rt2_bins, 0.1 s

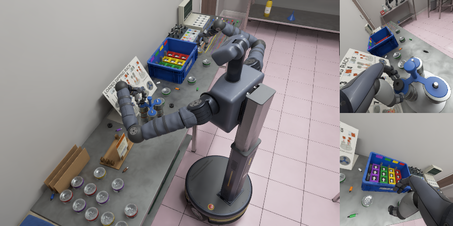R 520 -330 313, 1 9 -100, 100 -10 0, 42, tips 15 18 125, 24 75 126, 6 75 125, -10 40 66, -22 39 60. L 520 249 187, -17 -5 -99, -38 93 2, 42, tips 15 -18 124, 24 -75 126, 6 -76 125, -10 -41 64, -22 -40 58. Base. Camera -439 881 1305, 50 -45 -74, -70 -71 -4

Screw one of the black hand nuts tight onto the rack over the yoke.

0 128 128 128 128 128 128 143 128 128 128 128 128 128 128 128 128 128 128 128 128 128 128 128 126 128 131 123 128 141 128 128 128 128 128 128 128 128 128 128 128 129 128 128 128 128 128 128
